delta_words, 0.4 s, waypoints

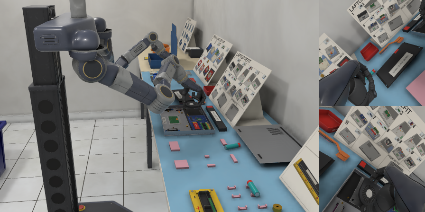R 164 562 1495, 1 100 0, 100 -1 9, 59, tips 14 4 124, 24 79 125, 6 78 125, -10 42 58, -22 41 52. L 63 507 1839, 0 100 -1, -100 0 7, 0, tips 17 -41 106, 20 -50 107, 7 -45 63, -10 -43 56, -22 -42 51. Base. Camera 620, 0 36 93, 100 0 0

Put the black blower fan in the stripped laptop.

R right 2 down 15 away 4 tipaway 0 close 15t500507500i499498500m500497500r500500500l500500500 L right 1 up 1 near 1t503484489i503514489m500500500r500500500l501500501 B500500500
